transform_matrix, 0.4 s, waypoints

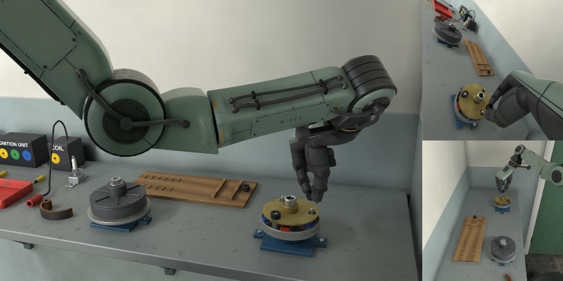R 419 -465 116, 7 -4 -100, 87 49 4, 4, tips 20 40 148, 21 74 150, 8 53 78, -14 51 69. Base. Camera -351 -447 493, 92 20 -34, 20 -98 -5
matrix: -0.491 0.868 0.071 0.419 0.868 0.495 -0.044 -0.465 -0.073 0.040 -0.997 0.116; gripper: 0.004; thumb: 0.020 0.040 0.148; index: 0.021 0.074 0.150; middle: 0.008 0.053 0.078; ring: -0.014 0.051 0.069
base: 0.000 0.000 0.000

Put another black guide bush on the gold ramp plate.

matrix: -0.492 0.868 0.065 0.418 0.867 0.496 -0.049 -0.468 -0.075 0.033 -0.997 0.103; gripper: 0.000; thumb: 0.020 0.046 0.147; index: 0.022 0.067 0.148; ring: -0.014 0.050 0.070
base: -0.001 0.000 0.000
